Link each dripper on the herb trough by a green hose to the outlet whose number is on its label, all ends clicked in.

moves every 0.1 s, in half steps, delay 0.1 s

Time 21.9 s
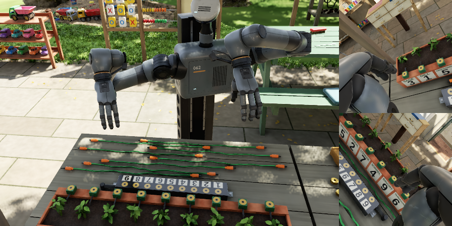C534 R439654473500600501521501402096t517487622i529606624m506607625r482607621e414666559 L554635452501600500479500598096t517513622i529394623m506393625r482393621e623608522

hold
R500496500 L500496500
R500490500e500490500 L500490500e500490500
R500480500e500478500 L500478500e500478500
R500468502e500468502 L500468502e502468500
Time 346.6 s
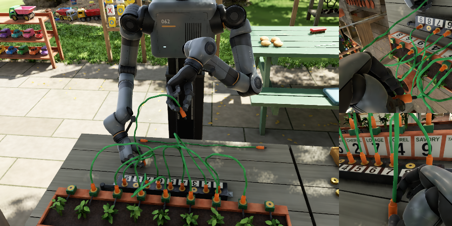C534 R462714471567573490487499401013t518525607i526566609m506544566r487542559e437660587 L503627443503546411591461483004t516464624i524443625m506444625r486457556e577649517

R445438532i500501500m500500505r500500504
R455428549r500500503
R466422562m500500502
R475424568m500500501
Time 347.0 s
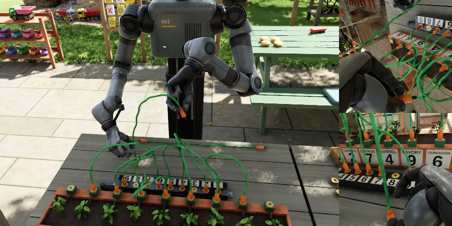C534 R451701478567573490486499401019t518522607i526571609m506544573r487540566e430655595 L503627443503546411591461483004t516464624i524443625m506444625r486457556e577649517

R482430564m500500501e497470561
R489448547
R495468530
R499486514
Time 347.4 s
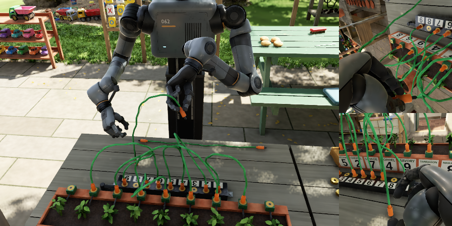C534 R446686490567573490486499401019t518522607i526571609m506544575r487540566e429649608 L503627443503545411591461483004t516464624i524443625m506444625r486457556e577649517

hold
hold
hold
hold
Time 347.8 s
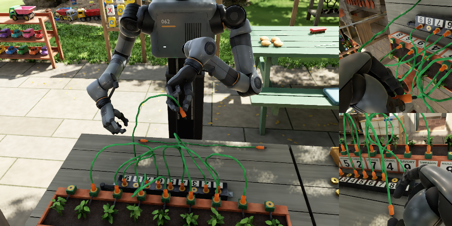C534 R446684492568573490486499401019t518522607i526571609m506544575r487540566e429648609 L503627443503546411591461483004t516464624i524443625m506444625r486457556e577649517

Rt500499501i500501501
Rt499496506i500506508m500500508
Rt499485514i501519515m500507527
Rt499473514i502529513m500533544
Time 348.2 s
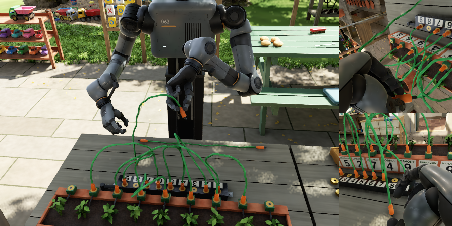C534 R446684492568573490486499401021t517520609i526573611m506543577r487540566e429648609 L503627443503546411591461483004t516464624i524443625m506444625r486457556e577649517

Rt500472508i502524506m500557539
Rm500548522
Rt501491499i501506499m500531504
Rm500514499
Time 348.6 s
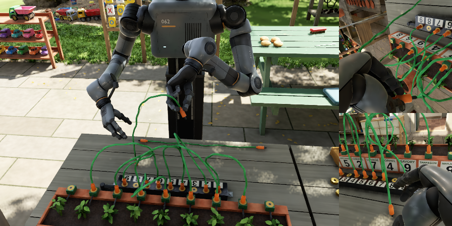C534 R446684492568573490486499401091t516491623i529603624m506593625r487540566e429648609 L503627443503546411591461483004t516464624i524443625m506444625r486457556e577649517

Rm500508499
hold
R500500500497494505500t500504501i500496501m500494500
R504500499487478518500t500510502i499490501m500487500
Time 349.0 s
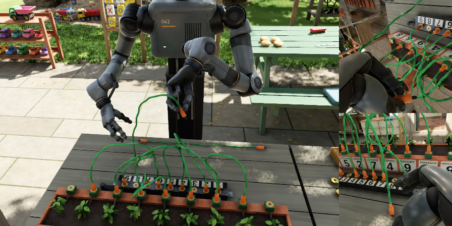C534 R446684492568573490486499401096t517488622i529605624m506607624r487540566e429648609 L503627443503546411591461483004t516464624i524443625m506444625r486457556e577649517

R509500498476464529500t500515501i499489500m500488500
R511500497471458534500t500514500i499491499m500488500
R511500497470454538500t500511500i499492499m500488500
R513500497468452539500t500511500i499489500m500488500
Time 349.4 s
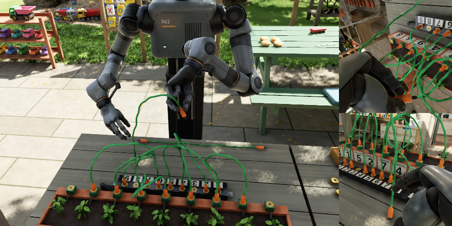C534 R447685492555583492510484402073t517502624i528592625m506593624r487540566e423646608 L503627443503546411591461483004t516464624i524443625m506444625r486457556e577649517

R513502499468452539500t500514500i499487500m500488500
R513502499468452537500t500513500i499488500m500488500
R513502499470452538500t500510500i499488500m500489500
R512502501470452540500t500503500i500495500m500495500
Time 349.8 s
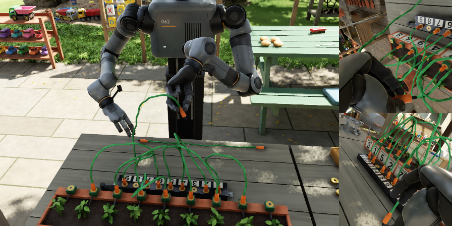C534 R449686491533594487550471418044t517517624i526578625m506577624r487540566e414642604 L503627443503546411591461483004t516464624i524443625m506444625r486457556e577649517

R512504501468452539500t500502500i500495500m500497500
R512504501468452537500t500499500i500499500m500500501e476486488
R512504501468452537500t500505499i500497499m500497499
R510504502468452539500t499501500i500499500m500499500
